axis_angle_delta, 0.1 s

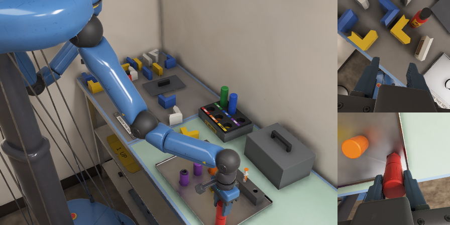R 13 -740 113, -1 1 -100, -55 -84 0, 36. L 483 95 206, 34 0 -94, 0 -100 0, 50. Base. Camera -708 -937 1104, 69 38 -62, 46 -89 -3

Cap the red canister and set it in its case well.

right position: 0.0 0.0 -0.2; rotation: 0.00 0.00 -1.00 27.0; gripper: 2.6
left position: 0.0 0.0 0.0
base: 0.0 0.0 0.0
